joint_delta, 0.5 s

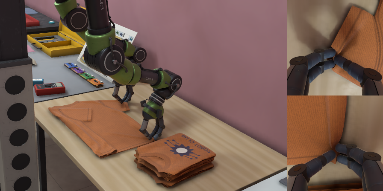R joints -6 4 67 4 -110 6, 384 -184 16, 1 0 -100, 100 1 1, 0, tips 0 -8 142, 12 9 144, -12 10 144. L joints -7 20 45 5 -103 7, 471 161 15, 2 0 -100, -100 -1 -2, 0, tips 0 6 141, 12 -8 144, -12 -7 143. Torso joints 798. Base. Camera -462 -1243 770, 55 74 -39, 81 -58 6

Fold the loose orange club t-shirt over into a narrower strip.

R499494506500500500499t500507498i500493498m500493498 L499492511501497501501t500501502i500500501m500499501 B500500500
